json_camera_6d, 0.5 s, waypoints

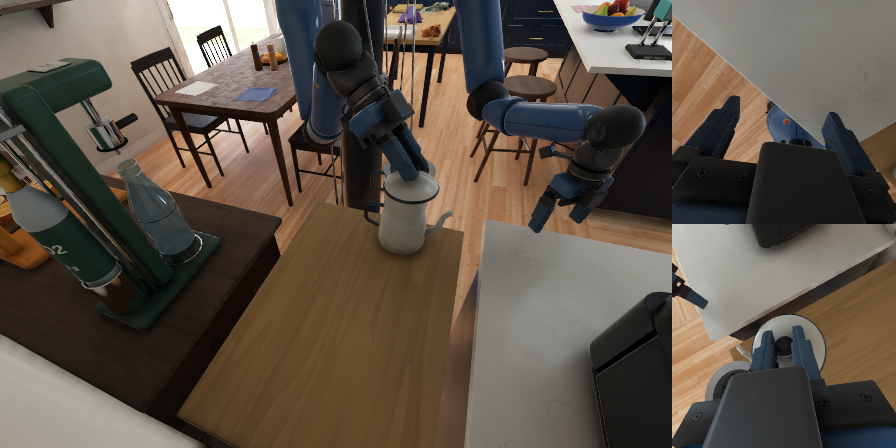R 130 -93 504, 57 81 14, -67 56 -50, 20. L 495 -8 676, 7 71 70, -97 21 -11, 94. Base. Camera 582, -7 -71 -70
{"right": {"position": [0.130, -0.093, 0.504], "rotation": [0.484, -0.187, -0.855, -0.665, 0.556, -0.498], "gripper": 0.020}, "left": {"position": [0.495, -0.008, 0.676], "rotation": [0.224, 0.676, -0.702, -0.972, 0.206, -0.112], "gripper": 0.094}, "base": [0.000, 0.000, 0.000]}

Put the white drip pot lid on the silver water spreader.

{"right": {"position": [0.148, -0.156, 0.576], "rotation": [0.570, -0.274, -0.774, -0.494, 0.639, -0.590], "gripper": 0.000}, "left": {"position": [0.495, -0.008, 0.676], "rotation": [0.224, 0.675, -0.703, -0.972, 0.206, -0.112], "gripper": 0.094}, "base": [0.000, 0.000, 0.000]}
